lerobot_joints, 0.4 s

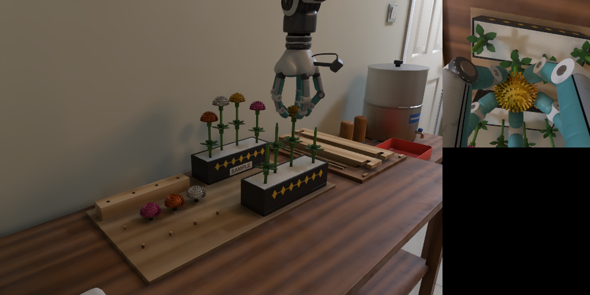R joints 34 34 88 0 58 -60, 555 -332 228, 0 0 -100, 90 43 0, 40, tips 0 -29 146, 27 -9 146, 17 23 146, -16 22 146, -27 -9 145. Torso joints 702. Base. Camera 278 477 441, 49 -80 -34, -86 -51 -2
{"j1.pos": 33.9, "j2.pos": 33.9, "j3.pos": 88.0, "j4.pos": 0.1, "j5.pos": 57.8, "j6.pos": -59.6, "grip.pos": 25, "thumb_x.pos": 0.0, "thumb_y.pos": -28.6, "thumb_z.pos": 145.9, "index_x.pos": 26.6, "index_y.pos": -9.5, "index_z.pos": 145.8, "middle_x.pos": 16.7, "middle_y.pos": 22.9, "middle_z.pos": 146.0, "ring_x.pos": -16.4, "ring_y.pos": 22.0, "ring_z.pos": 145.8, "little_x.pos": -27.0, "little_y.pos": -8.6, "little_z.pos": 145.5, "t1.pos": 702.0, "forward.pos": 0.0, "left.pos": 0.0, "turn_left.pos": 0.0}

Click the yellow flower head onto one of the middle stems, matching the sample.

{"j1.pos": 34.0, "j2.pos": 33.4, "j3.pos": 88.0, "j4.pos": 0.1, "j5.pos": 58.3, "j6.pos": -59.7, "grip.pos": 16, "thumb_x.pos": 0.0, "thumb_y.pos": -8.4, "thumb_z.pos": 136.1, "index_x.pos": 0.2, "index_y.pos": -0.1, "index_z.pos": 130.7, "middle_x.pos": -0.3, "middle_y.pos": -0.5, "middle_z.pos": 130.5, "ring_x.pos": -0.3, "ring_y.pos": -0.1, "ring_z.pos": 130.9, "little_x.pos": -1.4, "little_y.pos": -0.4, "little_z.pos": 131.0, "t1.pos": 702.2, "forward.pos": 0.0, "left.pos": -0.1, "turn_left.pos": 0.0}
